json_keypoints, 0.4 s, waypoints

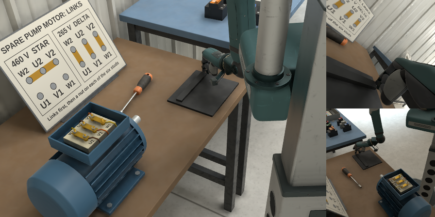R 506 258 23, 44 24 -87, 76 41 50, 0, tips 21 44 80, 17 48 125, 6 44 75. Base. Camera -720 336 868, 77 5 -64, 1 -100 -6
{"arm": {"points": [453.4, 229.9, 127.3, 498.3, 254.3, 18.2, 513.5, 262.5, 28.2], "thumb": [21.1, 44.0, 80.2], "index": [17.1, 48.1, 124.6], "middle": [5.8, 43.9, 74.6]}, "base": [0.0, 0.0, 0.000]}

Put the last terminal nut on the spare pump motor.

{"arm": {"points": [445.3, 217.3, 126.7, 490.5, 241.3, 17.7, 505.8, 249.3, 27.6], "thumb": [21.0, 44.1, 80.3], "index": [17.3, 48.3, 124.4], "middle": [5.8, 43.9, 74.5]}}
